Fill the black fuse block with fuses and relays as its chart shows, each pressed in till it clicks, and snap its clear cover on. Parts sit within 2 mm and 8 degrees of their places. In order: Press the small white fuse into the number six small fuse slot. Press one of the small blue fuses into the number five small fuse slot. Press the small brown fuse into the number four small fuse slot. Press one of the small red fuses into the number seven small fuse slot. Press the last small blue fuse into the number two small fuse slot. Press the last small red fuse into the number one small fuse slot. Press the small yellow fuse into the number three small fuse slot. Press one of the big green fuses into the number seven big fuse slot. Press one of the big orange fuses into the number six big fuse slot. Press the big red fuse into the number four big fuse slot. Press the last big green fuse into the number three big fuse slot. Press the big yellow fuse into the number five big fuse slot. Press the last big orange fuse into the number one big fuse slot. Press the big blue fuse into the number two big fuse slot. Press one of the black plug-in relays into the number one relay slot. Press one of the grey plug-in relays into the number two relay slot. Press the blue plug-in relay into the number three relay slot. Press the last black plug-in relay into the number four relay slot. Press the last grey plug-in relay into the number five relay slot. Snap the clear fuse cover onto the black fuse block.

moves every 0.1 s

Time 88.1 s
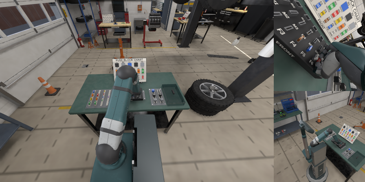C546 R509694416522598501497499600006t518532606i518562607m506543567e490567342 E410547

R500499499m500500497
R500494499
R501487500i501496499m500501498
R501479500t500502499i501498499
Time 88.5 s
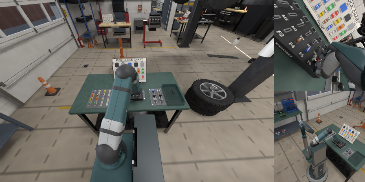C546 R509691415522598501497500600006t518532606i518562608m506544564e490565341 E410547

R500477500t499501500i500498499m500501500
R500481500m500500502
R500488499
Rt500502499i500497499m500500502
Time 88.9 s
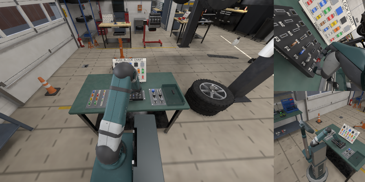C546 R509684415522598501497500600006t517532606i518562608m506544566e489560337 E410547

R500499500
hold
hold
R497500489500504503500
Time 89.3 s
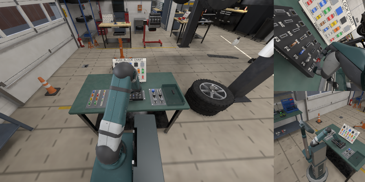C546 R509684415522598501498500600006t517532606i518562608m506544566e489560337 E410547

R494500476500507505500
R492499466501508506500
R490500459501508506500
R489500457500508506500
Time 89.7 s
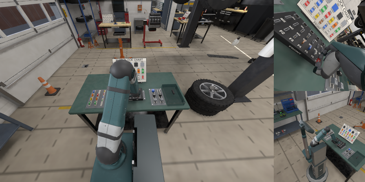C546 R504684399513599500510499600006t517532606i518562608m506544566e488554331 E410547

R490503459500508506500
R493515469500508506500t501503499i501496499
R496528481500508506500i501497499m500500499
R498535492500508506500t500502499
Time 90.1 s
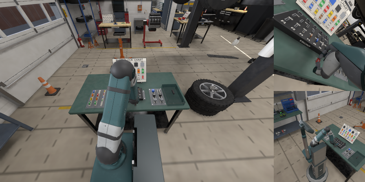C546 R501691388504600499522500598006t518532607i518561608m506544566e488554331 E410547

R500534497501507505500m500499500
R501526499m500500501
R501517500500501501500
R500508500
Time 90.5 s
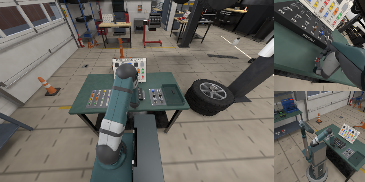C546 R501701388501600500527500596006t518532606i518561608m506544567e491563339 E410547

hold
hold
hold
R500502500
R500505500
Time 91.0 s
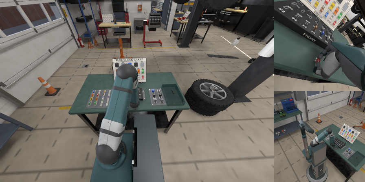C546 R501702388501600500527500596006t518532606i518561608m506544567e491564339 E410547

R500506500
R500505500
R500503500
hold
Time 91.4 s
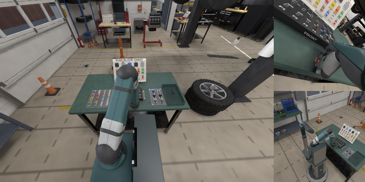C546 R501704388501600500527500596006t518532606i518562608m506544567e491565341 E410547

Rt500503499i500497498
Ri500496498m500500499
Ri500497498
Rt500501500i500499500
Rt500499500i500501500m500500501
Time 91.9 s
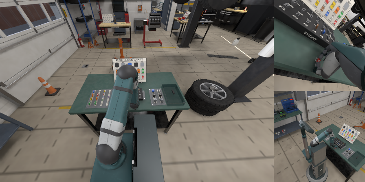C546 R501704388501600500527500596007t518532606i518562608m506544566e491565341 E410547

Rt500496500i500503500m500500501
Rt500495500i500505500
Rt500497500m500500502
Rm500499504
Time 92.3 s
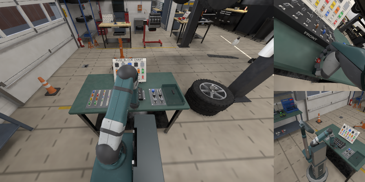C546 R501704388501600500527500596013t518527606i518566608m506544568e491565341 E410547

Rm500499505
Rm500500505
hold
R500498500
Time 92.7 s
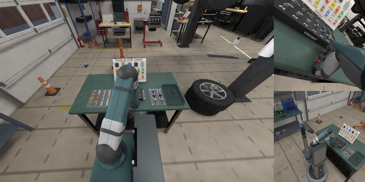C546 R501704388501600500527500596013t518527606i518567608m506544573e491565341 E410547

R500489500m500500501
R500479500
R500473500
R500472500
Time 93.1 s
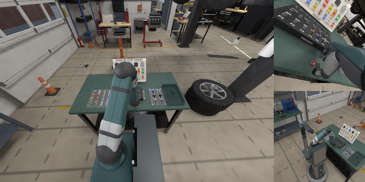C546 R501695388501600500527500596013t518527606i518567608m506544574e490559336 E410547

R500477500
R500484500
R500492500
hold
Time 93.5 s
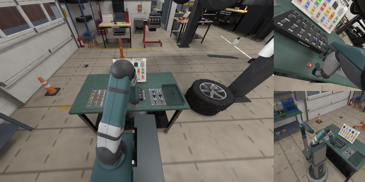C546 R501689388501600500527500596013t518527606i518567608m506544574e489554331 E410547

hold
R500487500503505503500t500501500i500499500
R500474499505509506500
R494464500506510507500
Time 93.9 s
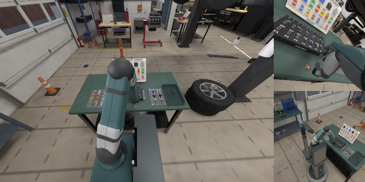C546 R501682388496600505535497594012t518528606i518566608m506544574e488550326 E410547

R484463503505507507500
R469473508505503508500
R455487511505500508500
R448494512505498508500
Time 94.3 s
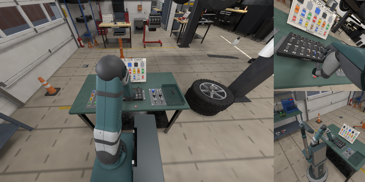C546 R486672392484598512539494592012t518528606i518566608m506544574e481544319 E410547

R446494509505497509500
R445494506504497509500
R445494503504497510500
R444495501503497510500
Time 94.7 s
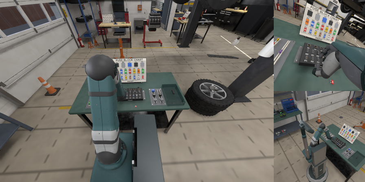C546 R463669394471594517536494593012t518528606i518566608m506544574e473543319 E410547

R444495498503497510500
R445495495503497511500
R448495493502498511500
R454496492502499511500
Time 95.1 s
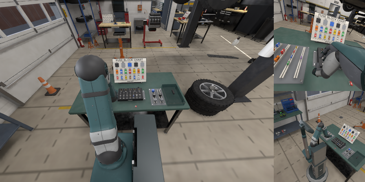C546 R441667392457588519534496594012t518528606i518566608m506544574e465543318 E410547

R462497493501501511500
R473498494501503511500
R482499495501504510500
R490499497501503507500
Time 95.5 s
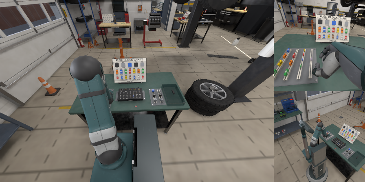C546 R431666390445580523538500593012t518528606i518566608m506544574e461544319 E410547

hold
hold
hold
B497500500
B490500502
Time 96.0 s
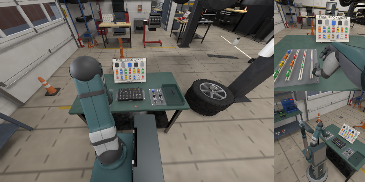C546 R430666390444580523538500592012t518528606i518566608m506544574e460544319 E410547

R501500500 B480500505
B469500508
B459500510
B450499511
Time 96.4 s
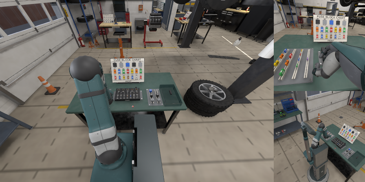C546 R430666390444580523538500592012t518528606i518566608m506544574e461544319 E410547

B443499513
B437499513
B433499513
B432499514
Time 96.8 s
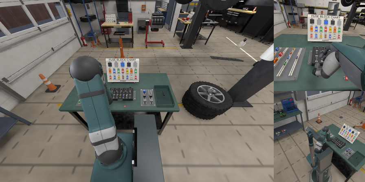C546 R430666390444580523538500592012t518528606i518566608m506544574e460544319 E410547

B433499514
B435499514
B438499513
B444499511
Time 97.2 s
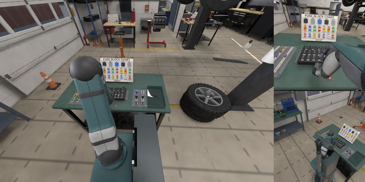C546 R430666390444580523538500592012t518528606i518566608m506544574e460544319 E410547

B451499510
B460500508
B469500505
B479500504
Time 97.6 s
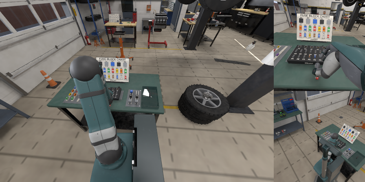C546 R430666390444580523538500592012t518528606i518566608m506544574e459544319 E410547

B490500503
hold
hold
R501509499 B500500500
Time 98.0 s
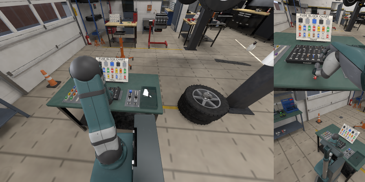C546 R430666390444580523538500592012t518528606i518566608m506544574e460544319 E410547

R505520498500501501500
R507530497500502501500
R507536497500502501500
R506538497500502501500
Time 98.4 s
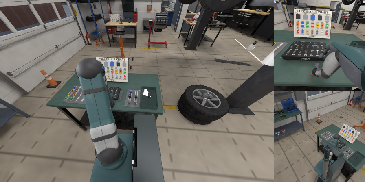C546 R432677389444579525540500591012t518528606i518566608m506544574e458552329 E410547

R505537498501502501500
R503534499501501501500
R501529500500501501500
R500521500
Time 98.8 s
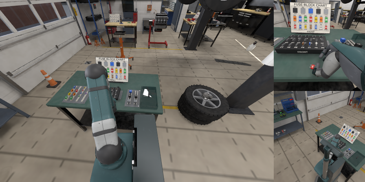C546 R433692388443578526542500591012t518528606i518566608m506544574e455565341 E410547

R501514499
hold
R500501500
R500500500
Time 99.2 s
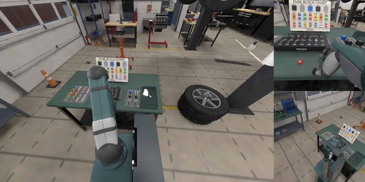C546 R433695388443578526542500591012t518528606i518566608m506544574e455568343 E410547

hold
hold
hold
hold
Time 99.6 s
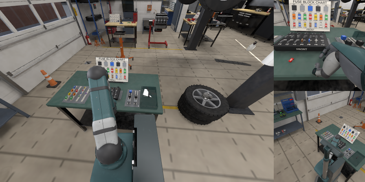C546 R433696388443578526542501591012t518528606i518566608m506544574e455568343 E410547

R500489500
R501477501
R504465502500501500500
R510461505500503500500
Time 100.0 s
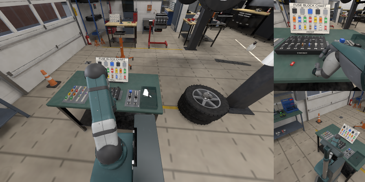C546 R434687389443578526543501590012t518528606i518566608m506544574e457560337 E410547

R523473511500506500500
R534490516500508499500
R536498517500508499500
R531500514500507499500
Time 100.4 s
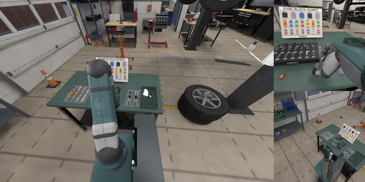C546 R446680394447579532552500585012t518528606i518566608m506544574e464555333 E410547

R523499509500505500500
R516500505500504500500
R510500503
R504500501
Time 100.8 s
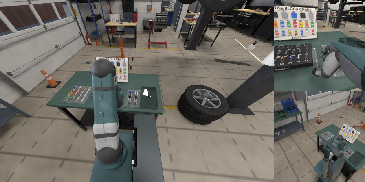C546 R453680398449579535557500582012t518528606i518566608m506544574e468555334 E410547

hold
hold
B503500500
B514500501
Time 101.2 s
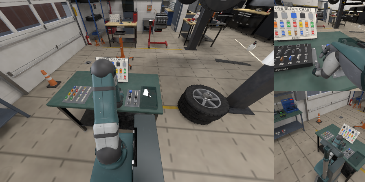C546 R453680398449579535557500582012t518528606i518566608m506544574e468555334 E410547

B529500502
B544500503
B553500504
B558500505
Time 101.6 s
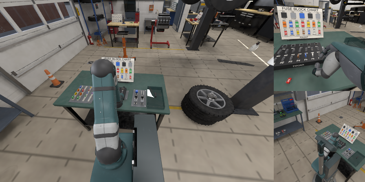C546 R453680398449579535557500582012t518528606i518566608m506544574e471555334 E410547

B557500505
B552500504
B543500503
B530500502
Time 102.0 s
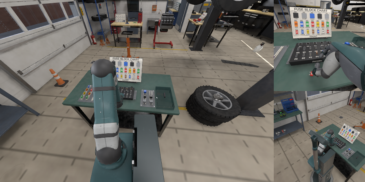C546 R454680398449579535557500582012t518528606i518566608m506544574e470555334 E410547

B514500501
hold
hold
hold
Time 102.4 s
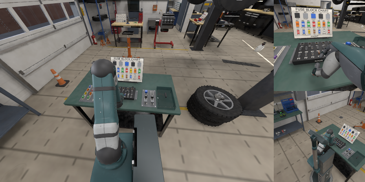C546 R453680398449579535557500582012t518528606i518566608m506544574e467555334 E410547

hold
hold
hold
hold
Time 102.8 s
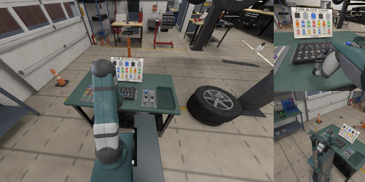C546 R453680398449579535557500582012t518528606i518566608m506544574e468555334 E410547

hold
R507507494500502500500
R513516489500503501500
R510527491501503501500
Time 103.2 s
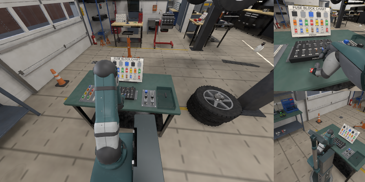C546 R457684395450578537559500580012t518528606i518566608m506544574e469557336 E410547

R504534497
R501530500
R500520500
R500509499
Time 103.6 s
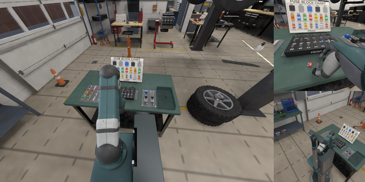C546 R457695394450578537560500580012t518528606i518566608m506544574e469568345 E410547

R500503499
hold
hold
R495506503500499500500
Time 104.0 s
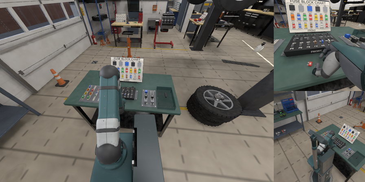C546 R457696394450578537560500580012t518528606i518566608m506544574e469569346 E410547

R489512507500498500500
R485516509500497500500
R485517509500496499500
R489514507500497499500
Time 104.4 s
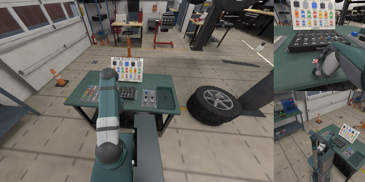C546 R451703398448578535555500583012t518528606i518566608m506544574e465575349 E410547

R493510505
R497505502500499500500
hold
Ri499501500
Rt499499501
Rt499504501i500496501
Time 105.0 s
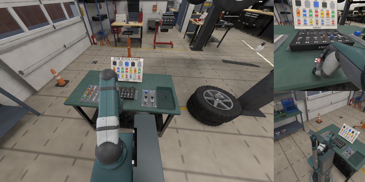C546 R450704399448578534555500584011t518529606i518566607m506544574e464577351 E410547

Ri500496501
Rt500504500i501495500
Ri501495500
Rt499499499i500499499
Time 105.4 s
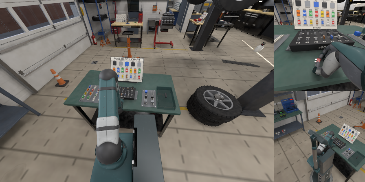C546 R450704399448578534555500584007t518531606i518562608m506544574e464577351 E410547

Rt499501499i500497499m500500498
Rt499504498i500496498m500500497
Rt500504498m500500497
Rt500505498i501494498m500500497
Rm500500497
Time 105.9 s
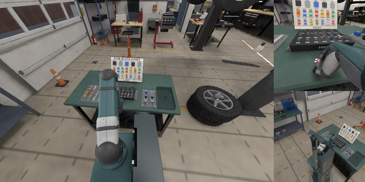C546 R450704399448578534555499584006t518531606i518562607m506544571e464577351 E410547

Rm500500497
hold
Rm500500497
R499501499
R499496499m500500497
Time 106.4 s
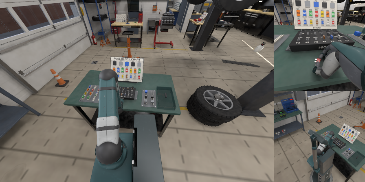C546 R450704399448578534555500584006t519531606i518562607m506544566e464577351 E410547

R500490499
R500482500i501495498m500501498
R500477500t499503499i500497499
R500479500t499502499m500501500
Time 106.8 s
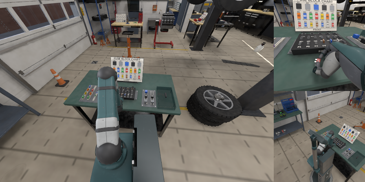C546 R450697399448578534555500584007t518531606i518562608m506545564e465571347 E410547

R500484500m500500502
R500492500t500502499
Rm500499502
hold
hold
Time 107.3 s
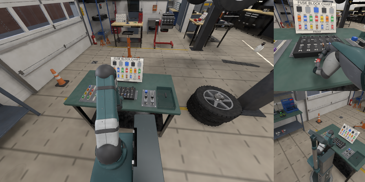C546 R450693399448578534555500584006t518531607i518562608m506544566e465567344 E410547

R500489500
R500476500500499499500
R500463500500495495500
R501456501501492490500
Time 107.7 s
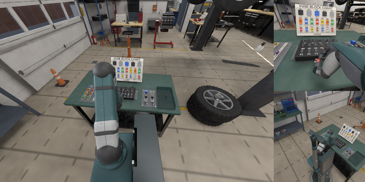C546 R450684399450580533552498585006t518531607i518561608m506544566e466559337 E410547

R514461508502493487500
R529473514502496487500
R539483518501498487500
R544489518501499486500m500500501
